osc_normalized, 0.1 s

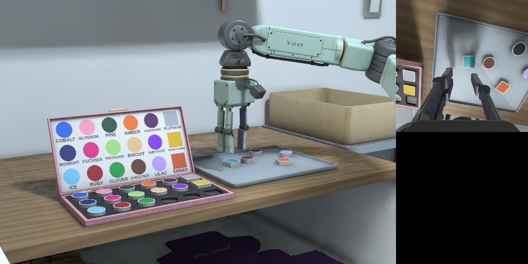R 677 111 66, 0 1 -100, 18 -98 -1, 39. Base. Camera -332 812 345, 84 -50 -20, -52 -86 -1

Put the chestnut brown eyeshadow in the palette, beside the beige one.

[0.055, -0.102, -0.022, 0.000, 0.000, 0.000, 0.34, 0.000, 0.000, 0.000]
